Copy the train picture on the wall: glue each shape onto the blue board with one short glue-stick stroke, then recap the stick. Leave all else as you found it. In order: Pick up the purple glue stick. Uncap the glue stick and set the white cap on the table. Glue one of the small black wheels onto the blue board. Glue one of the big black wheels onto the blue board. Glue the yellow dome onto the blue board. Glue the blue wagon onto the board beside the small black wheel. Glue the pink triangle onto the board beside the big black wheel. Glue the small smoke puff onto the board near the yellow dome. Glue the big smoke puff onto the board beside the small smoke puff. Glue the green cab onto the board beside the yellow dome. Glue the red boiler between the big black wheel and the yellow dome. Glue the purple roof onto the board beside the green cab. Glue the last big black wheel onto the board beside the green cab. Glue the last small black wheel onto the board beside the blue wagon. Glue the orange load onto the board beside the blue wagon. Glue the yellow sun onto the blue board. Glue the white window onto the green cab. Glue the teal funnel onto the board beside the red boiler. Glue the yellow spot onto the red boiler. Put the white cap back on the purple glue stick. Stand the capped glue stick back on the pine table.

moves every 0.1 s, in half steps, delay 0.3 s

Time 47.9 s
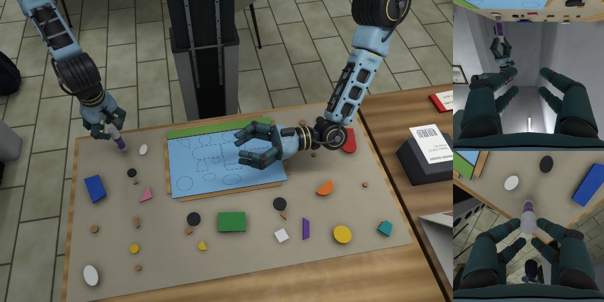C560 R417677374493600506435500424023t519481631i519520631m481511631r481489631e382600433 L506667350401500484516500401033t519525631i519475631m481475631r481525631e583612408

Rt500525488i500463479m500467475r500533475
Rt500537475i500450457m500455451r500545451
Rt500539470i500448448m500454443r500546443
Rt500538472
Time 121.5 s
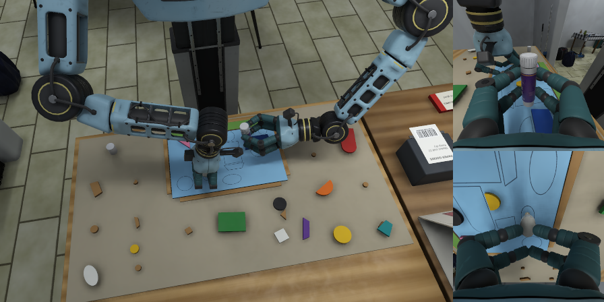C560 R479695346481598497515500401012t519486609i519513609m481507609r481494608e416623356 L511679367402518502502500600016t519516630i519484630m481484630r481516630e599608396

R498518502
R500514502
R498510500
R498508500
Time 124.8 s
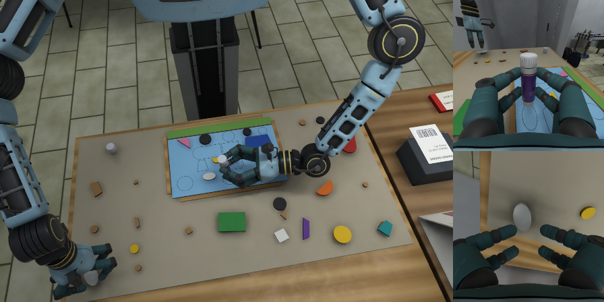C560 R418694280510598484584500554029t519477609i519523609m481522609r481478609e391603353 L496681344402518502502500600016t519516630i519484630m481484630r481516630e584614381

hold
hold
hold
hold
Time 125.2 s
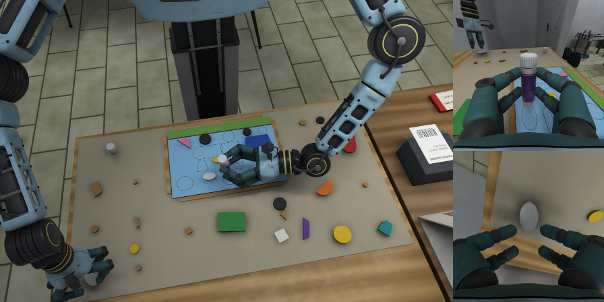C560 R418695279510598484582501557029t519477609i519523609m481522609r481478609e393603352 L497681344402518502502500600016t519516630i519484630m481484630r481516630e584614381

R503496505
R505496505
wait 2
Lt499479491i501535478m501536477
hold
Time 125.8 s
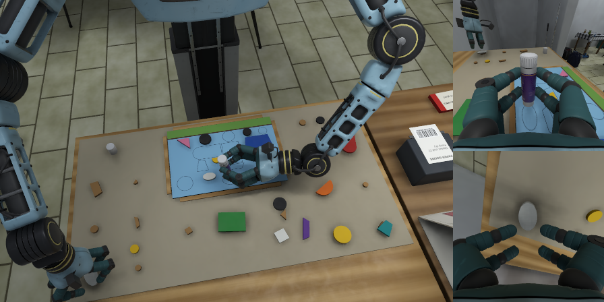C560 R418694279510598483582501557029t519477609i519523609m481522609r481478609e393603353 L497681344402518502502500600016t519516630i519484630m481484630r481516630e584614381

hold
R500496502
Re497500495 Le506504499
Re490506496 L502498502e512508498
Re486514500 Le520512499
Re484520501 Le522514500
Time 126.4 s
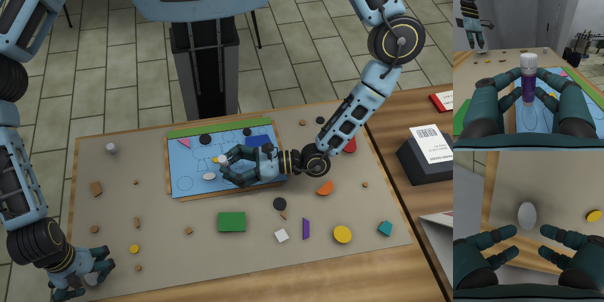C560 R418694279510598484582501557029t519477609i519523609m481522609r481478609e393603353 L497681344402518502502500600016t518516630i519484630m481484630r481516630e584614381

Re483524503 Le520518499
Re485524504 Le520518501
R502498502e489522502 Le516516501
Re492520501 Le512514500
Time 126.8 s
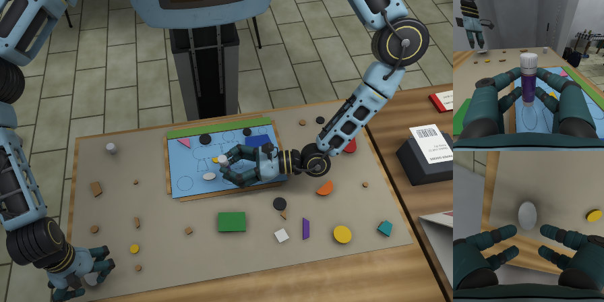C560 R418694279510598483582501557029t519477609i519523609m481522609r481478609e390605353 L497682344402518502502500600016t518516630i519484630m481484630r481516630e587615381

L500500502
hold
hold
hold
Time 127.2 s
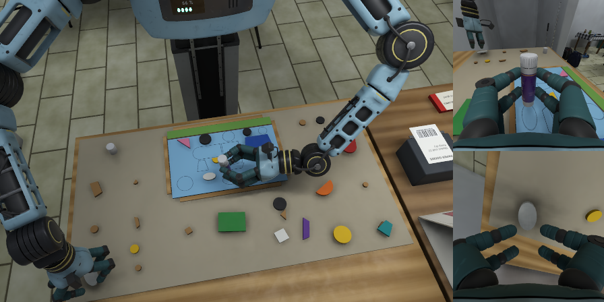C560 R418694279510598483582501557029t519477609i519523609m481522609r481478609e387609354 L497681344402518502502500600016t518516630i519484630m481484630r481516630e590618382

R500512502 L501512504500500502500
R498522500502502498500 L503526505
R498528500 L503536505
R498526500 L502534502
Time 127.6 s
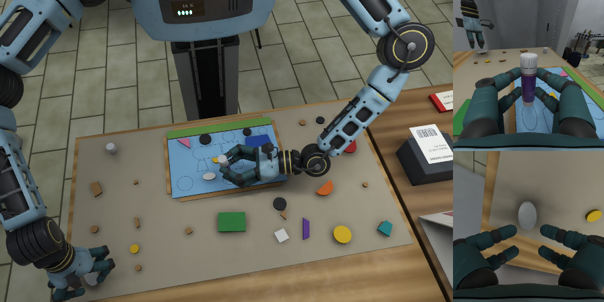C560 R418694279510598483582501557029t519477609i519523609m481522609r481478609e387609354 L497682344402518502502500600016t518516630i519484630m481484630r481516630e591618382

R500522502 L500530502
R500514502t500505500i500495500m500495500r500505500 L502522502
R502506502 L512512504
Rm500495500r500505500 L519504505
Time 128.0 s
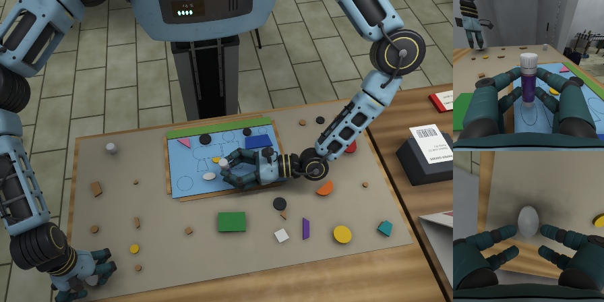C560 R418699278511598485583500556029t519477609i519523609m481522609r481478609e389612353 L497687345401517502502500600016t518516630i519484630m481484630r481516630e588622382

Rt500501500i500500501m500495500r500505500 L529504507
Rt500499500i500501500m500495500r500505500 L531502507
Rm500495500r500505500 L524494504
Rm500495500r500505500 L514484502
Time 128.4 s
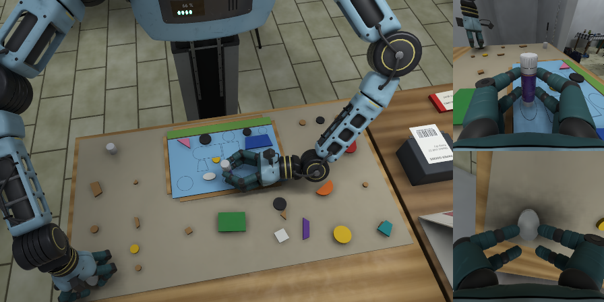C560 R418701279511598484583500556022t519481609i519519609m481518609r481482609e390613353 L498689345401516502502500600016t518516630i519484630m481484630r481516630e587623382

Rm500495500r500505500 L506474501
Rm500495500r500505500 L508470503
Rm500495500r500505500 L527466506
Rm500495500r500505500 L555466511
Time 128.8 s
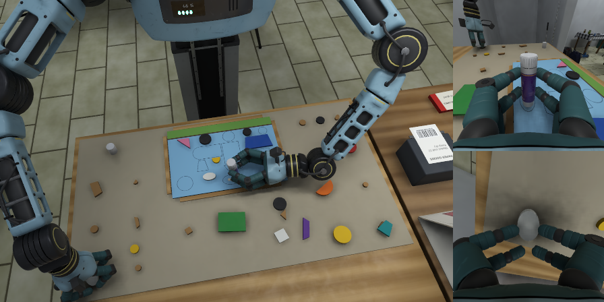C560 R418701278511598485583500556024t519481609i519520609m481512609r481488609e390613353 L502688346401517502502500600016t518516630i519484630m481484630r481516630e590622383

Rm500499500r500501500 L587470516
Rt500502499i500497498m500499498r500501498 L602476519
R502496502m500499498r500501498 L594482517
Rt500503499i500496499m500498498r500502498 L573488514
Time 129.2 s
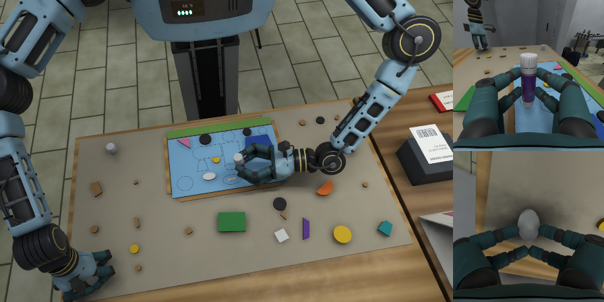C560 R418701278511598485583500556024t519481609i519520609m481507609r481493609e390613353 L508682347402517502502500600016t518516630i519484630m481484630r481516630e595617385

R500496502t500501500i500498500m500499499r500501499 L541494509
hold
R500496502t500501500i500499500m500498499r500502499 L504498503
R500494502
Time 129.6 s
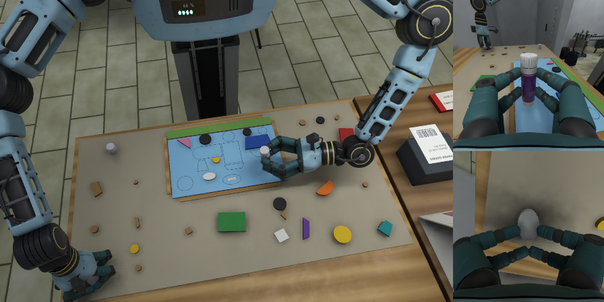C560 R418700279511598484583500556019t519483608i519518608m481507608r481493608e390613353 L523679349401517501501500600016t518516630i519484630m481484630r481516630e601612392

R502482502
R507468507500498500500i500498499
R529454523500490500500
R553450545502480502500r500502499
